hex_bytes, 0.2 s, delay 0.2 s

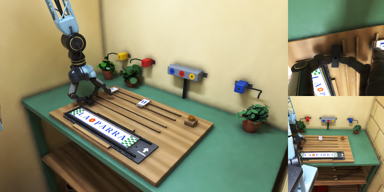R -265 466 894, 9 99 7, 79 -11 61, 16, tips 0 -22 158, 30 114 166, 0 18 160, -30 108 170. Camera 1330, 0 45 89, 100 -1 0

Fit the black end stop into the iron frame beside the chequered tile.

5A383D7D98027C3A19FDC8008008008008008008007F18008007D481D
